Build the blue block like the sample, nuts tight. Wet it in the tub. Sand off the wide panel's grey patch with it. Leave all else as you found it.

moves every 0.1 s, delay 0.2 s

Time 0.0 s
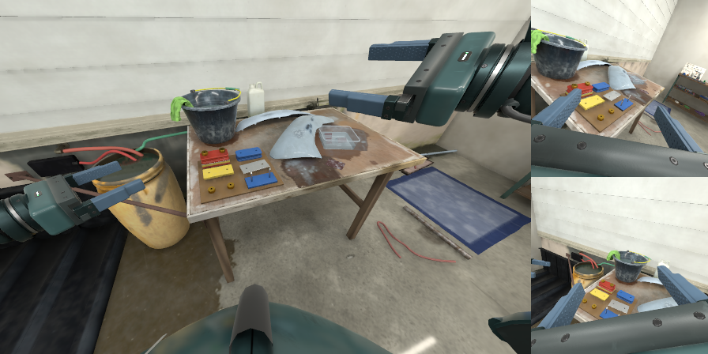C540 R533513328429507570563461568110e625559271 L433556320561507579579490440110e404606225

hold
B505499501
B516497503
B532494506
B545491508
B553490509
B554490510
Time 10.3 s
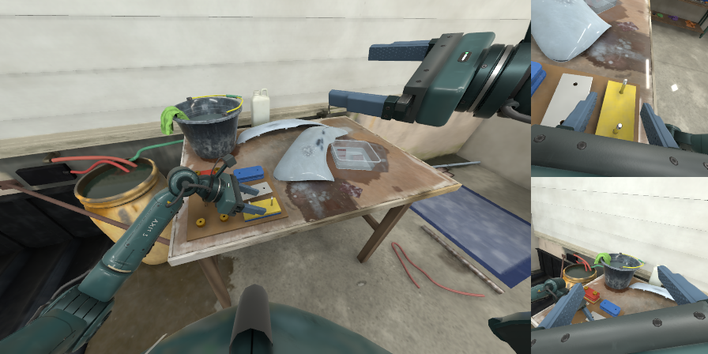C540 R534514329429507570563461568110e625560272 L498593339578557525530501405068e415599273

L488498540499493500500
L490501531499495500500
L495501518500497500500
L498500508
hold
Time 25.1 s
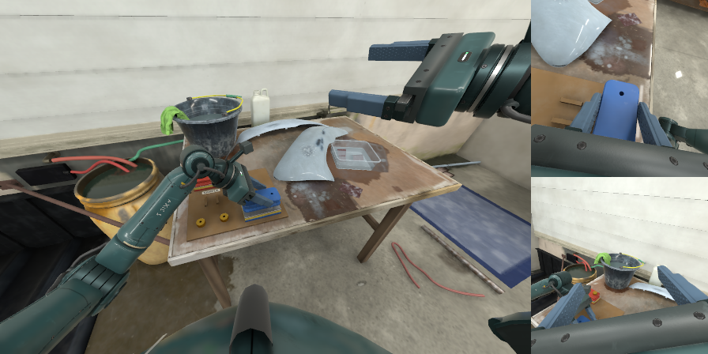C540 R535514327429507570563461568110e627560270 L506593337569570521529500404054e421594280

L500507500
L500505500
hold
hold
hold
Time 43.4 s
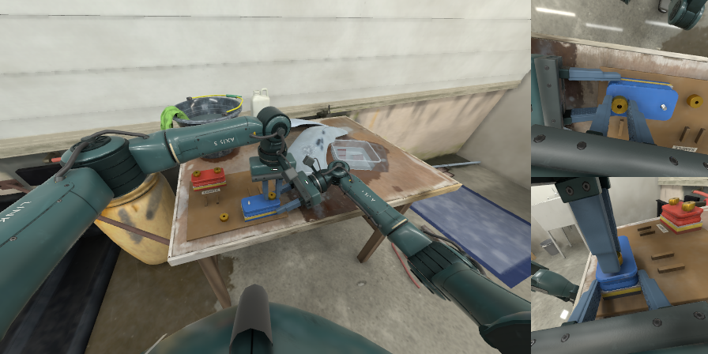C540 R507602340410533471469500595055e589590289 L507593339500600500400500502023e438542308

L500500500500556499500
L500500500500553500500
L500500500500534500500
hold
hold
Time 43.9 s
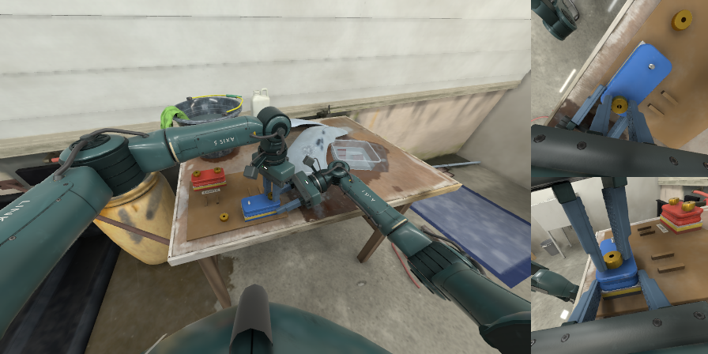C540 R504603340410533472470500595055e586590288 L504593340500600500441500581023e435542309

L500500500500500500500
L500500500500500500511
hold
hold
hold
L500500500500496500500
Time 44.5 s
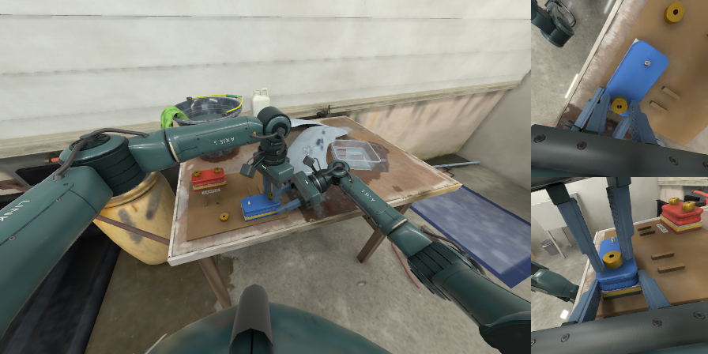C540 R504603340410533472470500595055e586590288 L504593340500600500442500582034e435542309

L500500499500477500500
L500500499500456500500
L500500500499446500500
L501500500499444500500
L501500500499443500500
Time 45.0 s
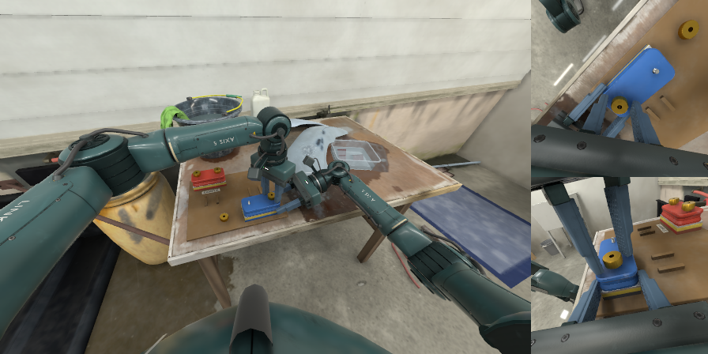C540 R504603340410533472470500595055e586590288 L504593339500600500414500550034e435542309

L500500500500443500500
L499500500500444501500
L500500500499444501500
L500500500499444500500e501506500
L500500500499443500500
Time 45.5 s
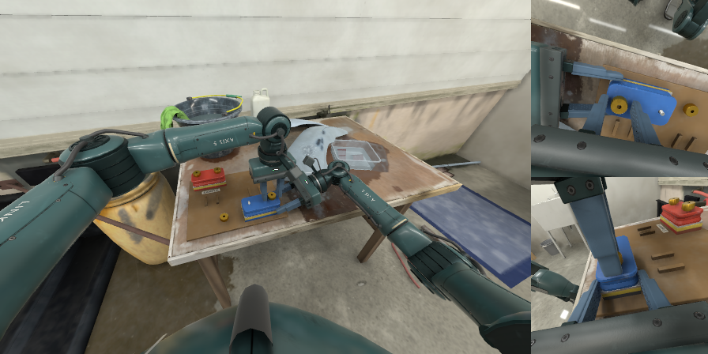C540 R504603340410533472470500595055e586590288 L504593339499600500413500451034e435542309

L500500500500444500500
L500500500500444500500
L500500500499443500500
L500500500499443500500
L500500500499444501500
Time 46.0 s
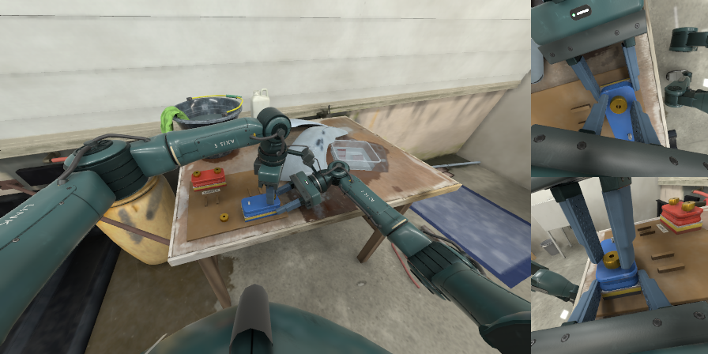C540 R508604338410533471470500595055e590591287 L508594337500600500498500400034e439545306

L500500500499444501500
L500500500500444500500
L500500500500443500500
L500500500499443501500
L500500499499444501500
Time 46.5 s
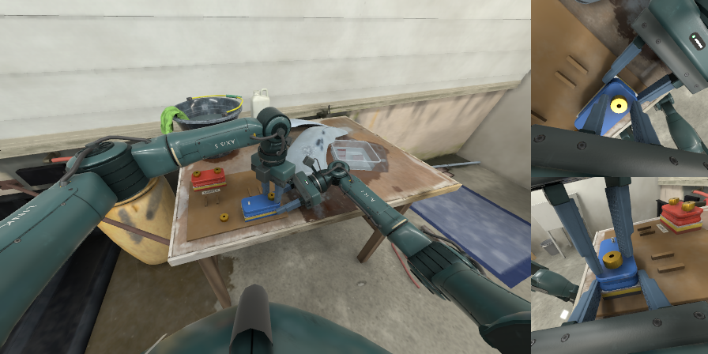C540 R508604338410533471470500595055e590591287 L508594337500600500585500448034e439546306

L500500500499444500500
L500500500499444500500
L500500500499444501500
L500500500500443501500
L500500500500444501500
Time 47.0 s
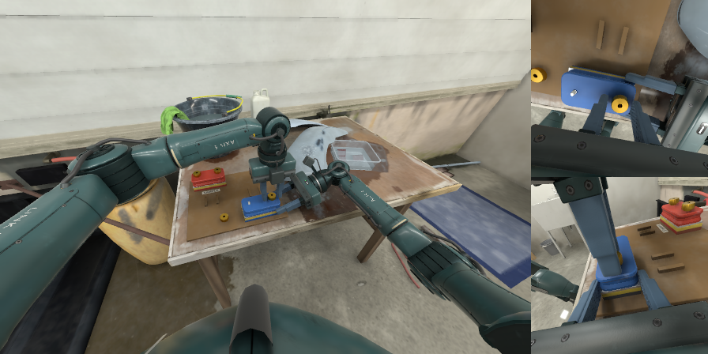C540 R506603340410533471469500595055e588591289 L506594339500600500588500547034e438547308

L500500500499443500500e500508499
L500500500499444500500
L499501500499447500476
L500500500500466500500
L500500500
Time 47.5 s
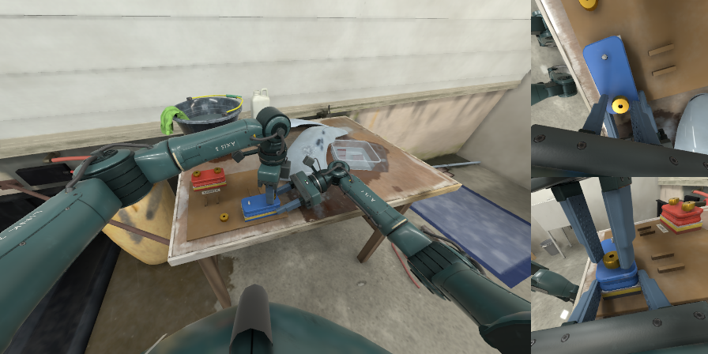C540 R507603340410533471469500595055e589590289 L507593339500600500505500600034e439549308

hold
L500500499500504500500
L500500499500523500500
L501500500500544500500
L501500500500555500500
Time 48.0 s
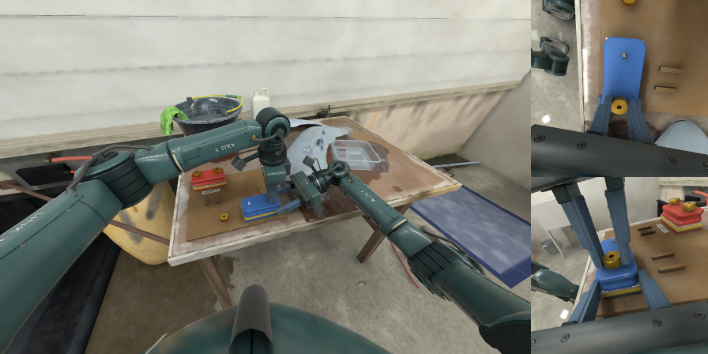C540 R504603340410533472470500595055e586590288 L504593340500600500491500600023e436549309

L501500499501558500500
L500500499501557499500
L500500499501557499500
L500500499500557499500
L500500499500557499500
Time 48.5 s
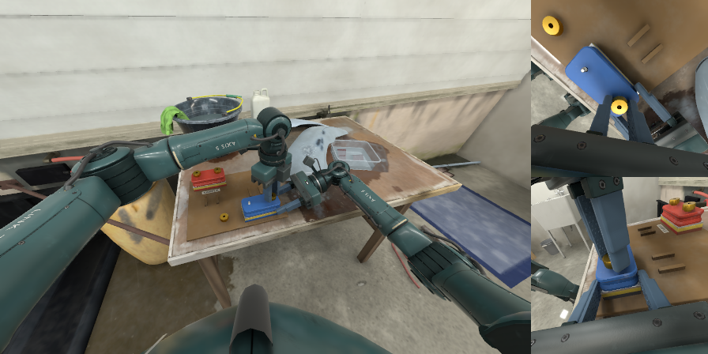C540 R507602340410533471469499595055e589590289 L507593339500600500578500563023e439547308

L500500499501557499500
L500500499501557499500
L500500499500557499500
L500500499500557500500
L500500499501557500500
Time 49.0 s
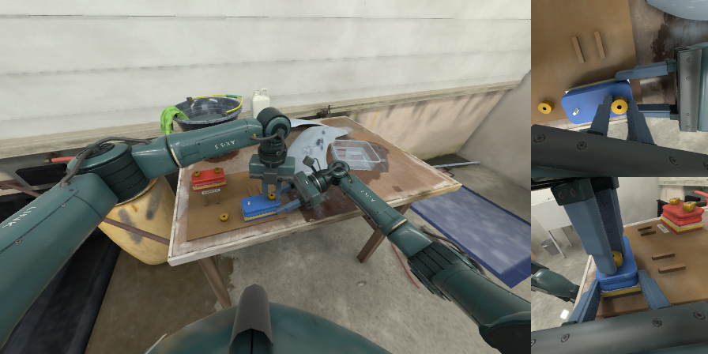C540 R507602340410533471469500595055e589590289 L507593339500600500594500465023e438545308

L500499499500557499500
L500500499500557499500
L500500500500557499500
R500500501500501500500 L500499500500557500500
L500499500501557500500
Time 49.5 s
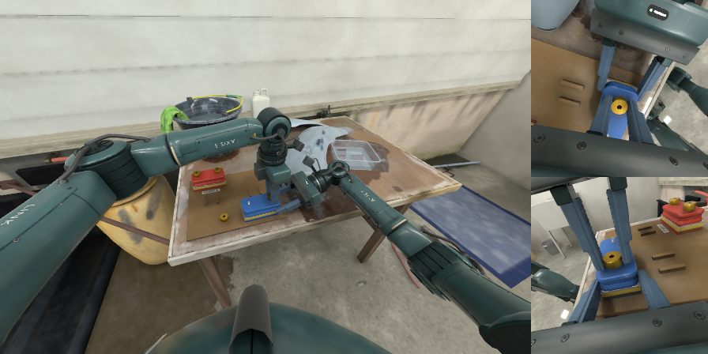C540 R507603340410533471469500595055e589590289 L507593339500600500518500402023e438544308

L500499499501557499500
L500500499501557499500
L500500500501556500500
L500500500501556500500
L500500500500557499500
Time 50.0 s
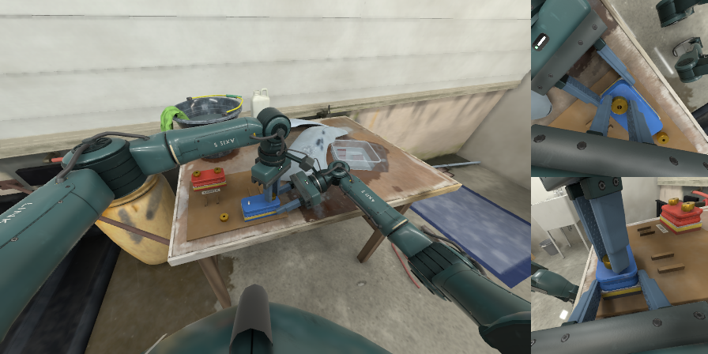C540 R507602340410533472470500595055e589590289 L507594339500600500424500435023e438543308

L500500500500557499500
L500499500501556499500
L501499500501556499500
L501500500501557499500
L501500500501553499500
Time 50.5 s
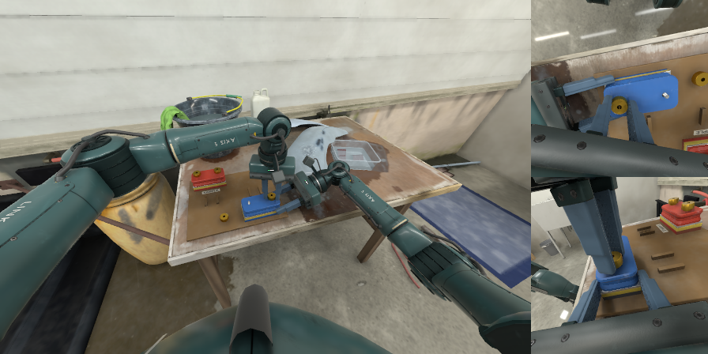C540 R504603340410533472471500596055e586590288 L504594339499600500406500533023e435542309

L501499499500533499500
L501499499500512500500
hold
hold
L500499500500500499511
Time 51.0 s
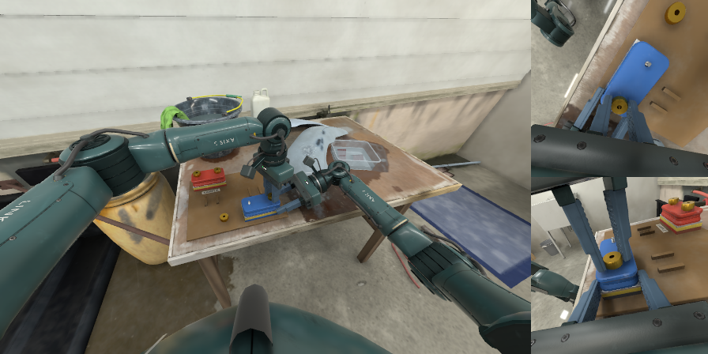C540 R507603340410533471470500595055e589590288 L507594339499600500441499581023e438542308

hold
L500500499
hold
L499501500499488501500
L499500501499466501500
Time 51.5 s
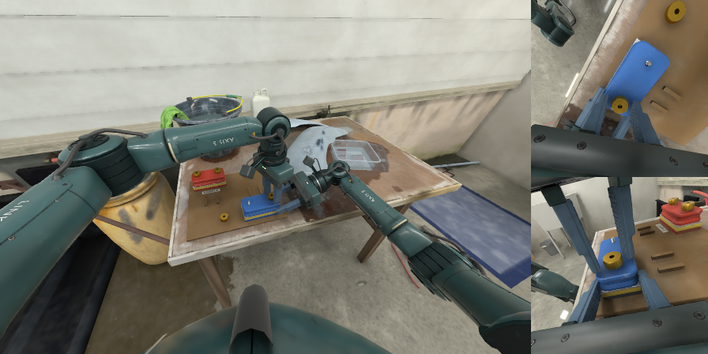C540 R506603340410533472470500595055e588591289 L506594339500600500442500581034e437542308

L500500500499449500500
L500500500500444500500
L499500500500444500500
L500500500499443500500
L500500500499443500500
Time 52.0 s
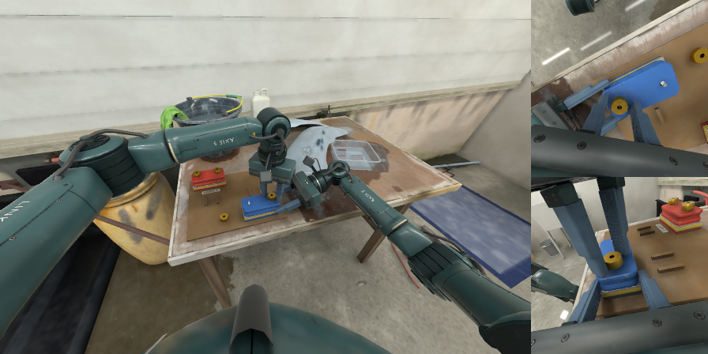C540 R507603340410533472470500595055e589590289 L507594339500600500402500521034e438542308

L500500500499444501500
L500500500499444501500e502505500
L500500500500443500500
L500500500500443500500
L500500500499444500500
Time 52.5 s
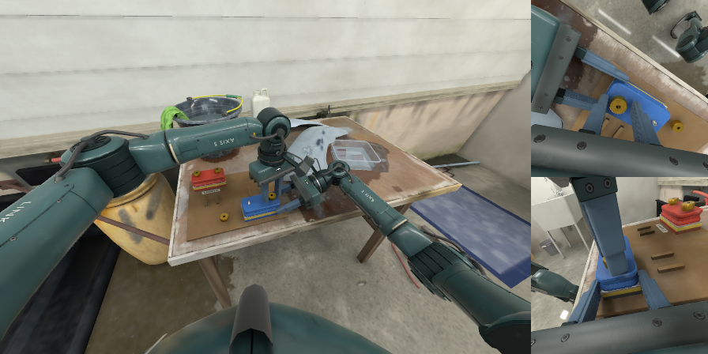C540 R508604338410533472470500595055e590591287 L508595337500600500432500426034e439545306

L500500500499444500500
L500500500499443501500
L500500500499444501500
L500500500500444500500
L500500500500443500500
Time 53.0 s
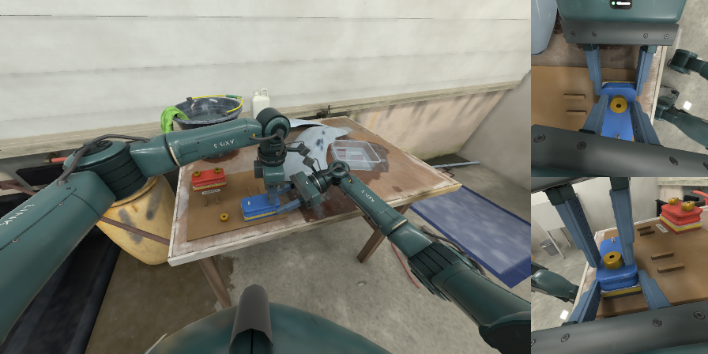C540 R508604338410533472470500595055e590591287 L508595337500600499529500404034e439546306

L500500500499444500500
L500500500499444501500
L500500500499443501500
L500500500500443501500
L500501500500444500500
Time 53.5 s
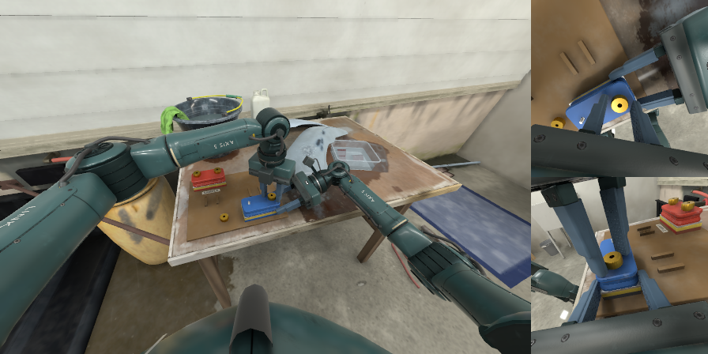C540 R506603340410533472470500595055e588591289 L506594339500600500597500477034e437546308

L500501500499444500500
L499500500499444500500e501506500
L500500500499443501500
L500500500499443501500
L500500500500443501500
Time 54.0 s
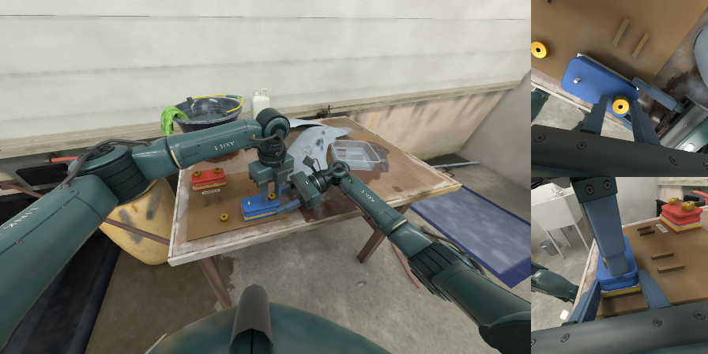C540 R506603340410533472470500595055e588591289 L506594339500600500570500572034e438548308

L500500500500444500500
L500500500500456500476
L499500500499478500500
hold
hold
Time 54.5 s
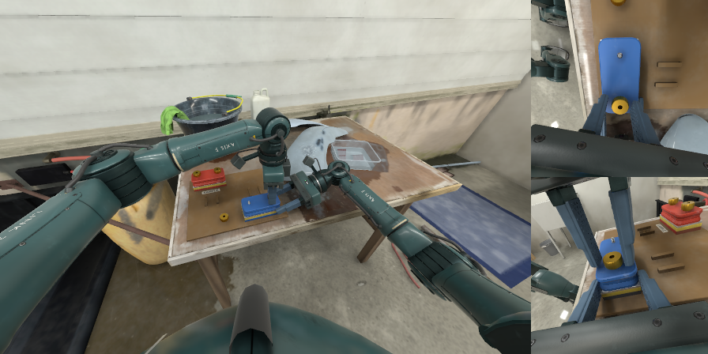C540 R504603341410533472471500596055e586590288 L504594339500600500487500599027e435549309

L501500499500500500500
hold
L501500499500513500500
L500500499500535500500
L501500499500551500500
R500500501 L501500499500556499500
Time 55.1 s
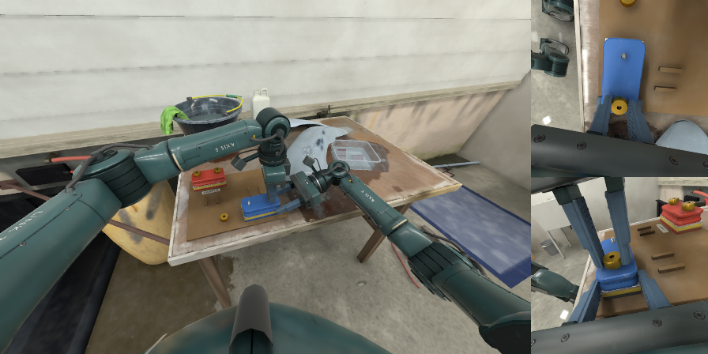C540 R504603340410533472470500596055e586590288 L504594340500600500498500600023e435548309

L501500499500558499500
L500500499501558499500
L500500499501558499500
L500500499501558500500
L500500499500557500500
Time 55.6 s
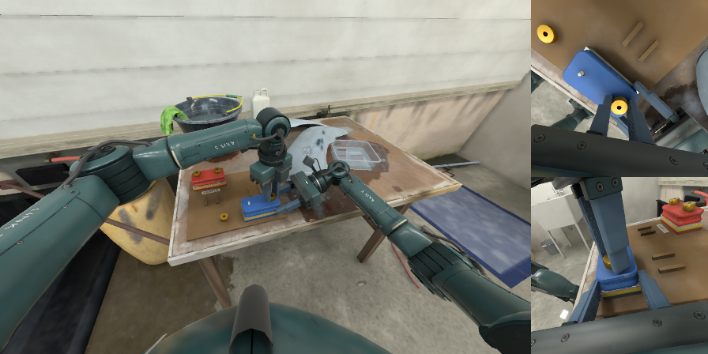C540 R507602340410533471469499595055e589590289 L507593339500600500584500555023e438546308

L500500499500558500500
L500500499500558499500
L500500499500558499500
L500500499501558500500
L500500499501558500500
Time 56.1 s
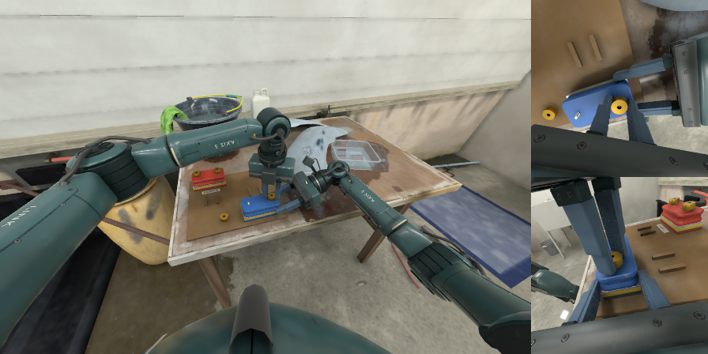C540 R507603340410533471470500595055e589590289 L507594339500600500590500456023e438545308

L500500499500558499500
L500500499500558499500
L500500499500558500500
L500500499501559500500
L500500499501559500500
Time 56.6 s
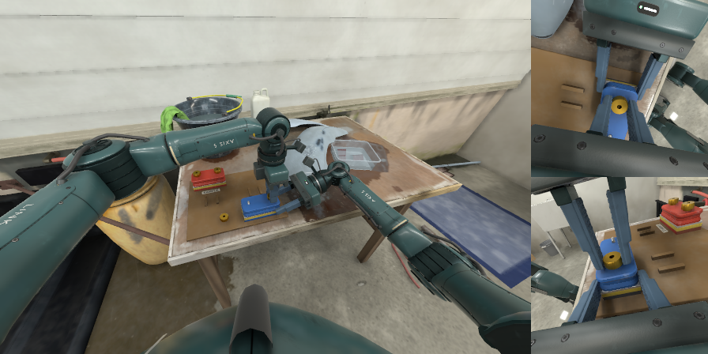C540 R504603340409533473471500596055e586591288 L504594340500600500508500400023e435544309

L500500499500559500500
L500500499500558500500
L500500499500558500500
L500500499500558500500
L500500500501558500500
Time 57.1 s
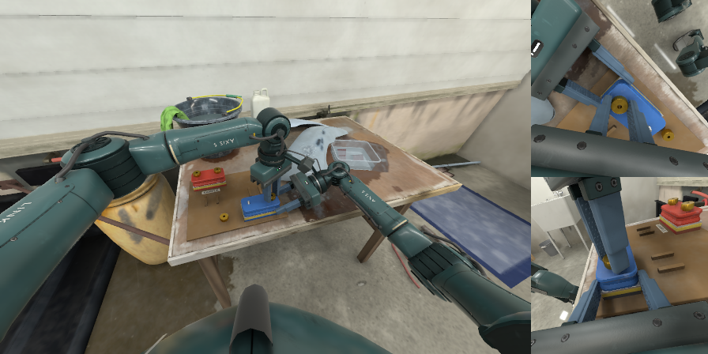C540 R507603340410532472470500596055e589590288 L507594339500600500418500443025e438543308

L500500500501558499500
L500500500501557499500
L500500500501557500500
L500500500501558500500
L501500500500545499500
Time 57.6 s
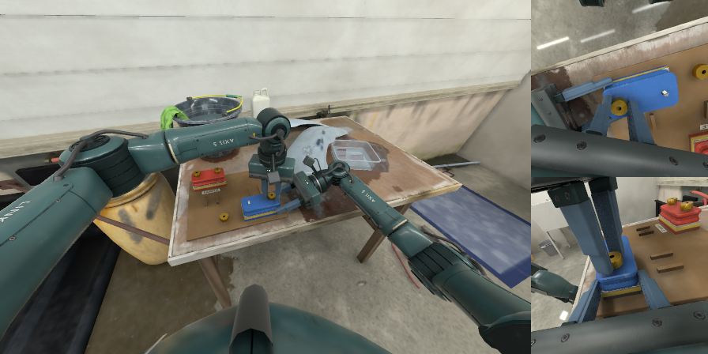C540 R504603341409533473472500596055e586591288 L504594339500600500409500542025e435542309

L501500500500522499500
L501500499500507500500
hold
hold
L500500499499501500513
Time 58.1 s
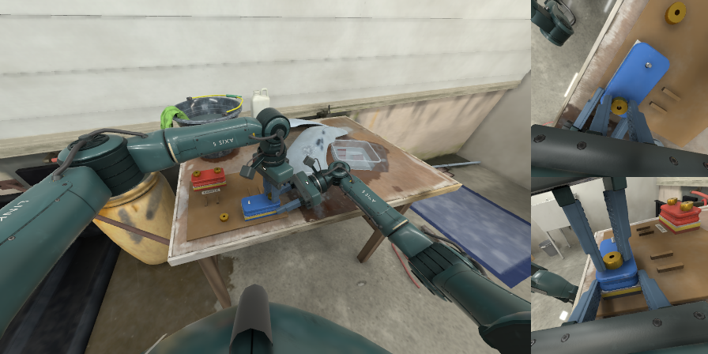C540 R504603341409533473471500596055e586591288 L504594340500600501442499581024e435542309

hold
L500500500500500500500
hold
L500496500
L500490500
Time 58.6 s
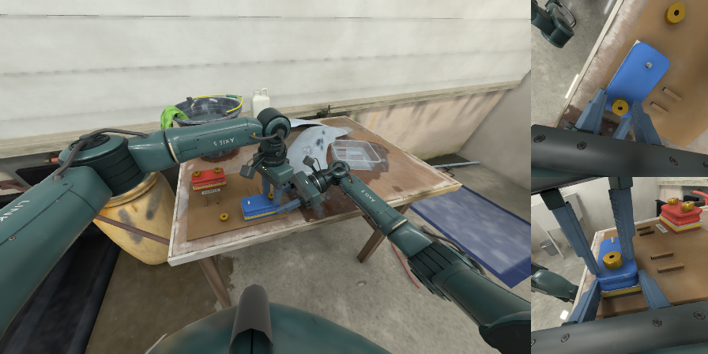C540 R507603340410533472470500595055e589590289 L507594339500600500442500581037e438542308

L496487499500489500500
L491489498500470500500
L485492497500456500500
L481495495499451500500
L477497493499451500500
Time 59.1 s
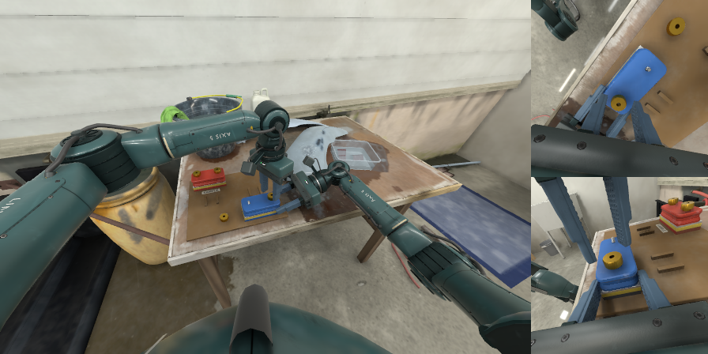C540 R507603340410533472470500595055e589590289 L504589338500600500421500561037e434539308

L473499492499451500500
L470500491499451500500
L469500491499451500500
L469500491499451501500
L470500492499451501500
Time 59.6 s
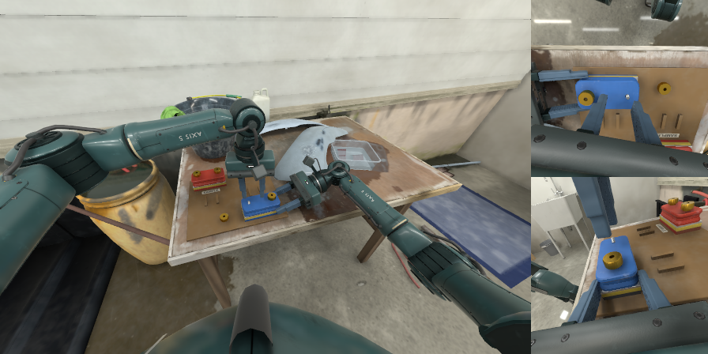C540 R507603340410533472470500595055e589590289 L491588334500600500403500476037e419539304

L473501492499451500500
L476502493499451500500
L480504494499450500500
L486505496500451501500
L491507498500451501500
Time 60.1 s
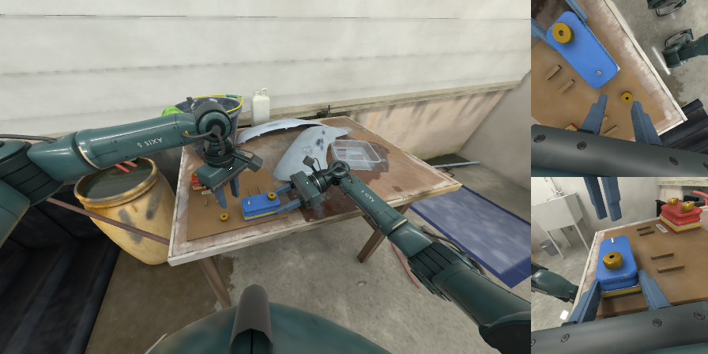C540 R504603341410533472471500596055e586590288 L473589331500600500458500409037e403541299

L495509499499451500500
L497508499499461500500
L499504499500481500500
L500500500500495500500
hold
